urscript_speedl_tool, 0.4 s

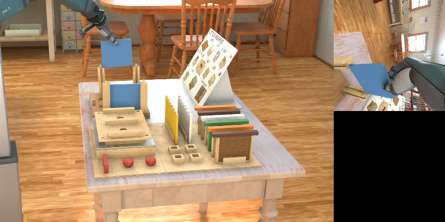R -211 538 2156, 60 79 15, -20 -3 98, 2, tips 16 37 124, 24 54 126, 7 55 125. Base. Camera 804, 1 37 93, 100 -2 0

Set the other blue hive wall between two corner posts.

speedl(in_tool([0.010, -0.003, 0.018, 0.00, 0.00, 0.00]), a=5)
rq_move(255)
set_thumb([0.000, 0.000, 0.000])
set_index([0.000, 0.000, 0.000])
set_middle([0.000, 0.000, 0.000])
set_base([0.000, 0.000, 0.000])
